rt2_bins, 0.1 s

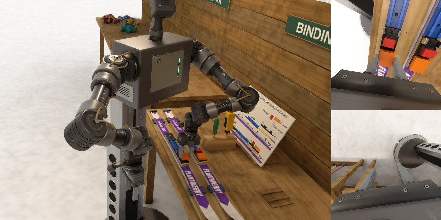R 282 -340 953, 0 0 -100, -95 31 0, 58. L 223 89 909, -6 -8 -99, 53 84 -10, 38. Base. Camera 1016 -1059 1836, -57 69 -44, 74 66 8

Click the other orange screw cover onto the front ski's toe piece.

0 128 128 128 128 128 128 121 128 128 128 128 128 128 189 128 128 128
